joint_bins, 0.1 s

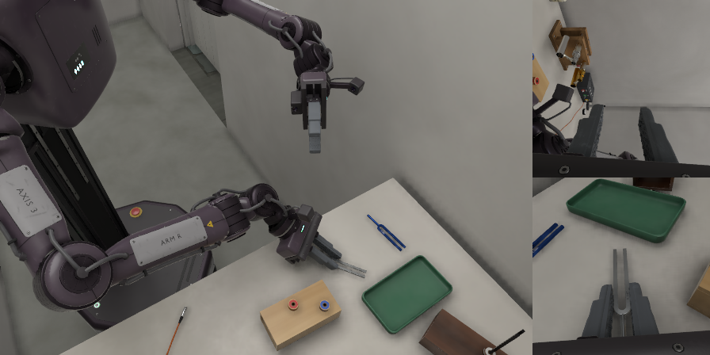R joints 46 37 -81 86 8 -59 -96, 647 -177 15, 80 -19 -57, -23 -97 0, 16. L joints 52 32 -57 83 -33 31 -46, 577 -68 262, 11 -99 -4, -9 -5 99, 36. Torso joints 733. Camera 579 -592 821, -11 60 -79, 99 16 -1

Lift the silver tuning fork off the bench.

128 130 129 130 127 128 128 0 128 128 128 128 128 128 128 83 128
